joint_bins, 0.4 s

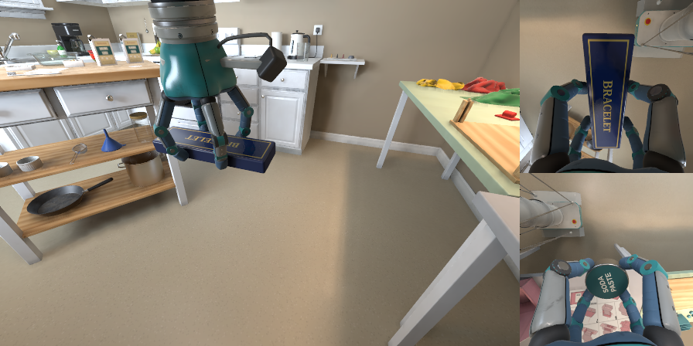R joints 94 46 -61 115 -81 99 -46, 382 -107 1146, 14 0 -99, 70 -70 10, 52, tips 0 -32 123, 33 0 123, 0 33 123, -32 0 123. L joints 69 55 -66 125 -104 91 -52, 387 190 986, 14 1 -99, -69 -71 -11, 66, tips 0 41 123, 37 0 123, 0 -38 123, -40 0 123. Torso joints 499. Base. Head 21 33. Camera 160 32 1113, 78 30 -55, 36 -93 0

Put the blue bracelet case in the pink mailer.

128 128 128 128 128 128 128 74 128 128 128 128 128 128 128 128 128 128 128 127 128 127 128 128 128 128 128 104 128 128 128 128 128 128 128 128 128 128 128 128 128 45 127 130 128 128
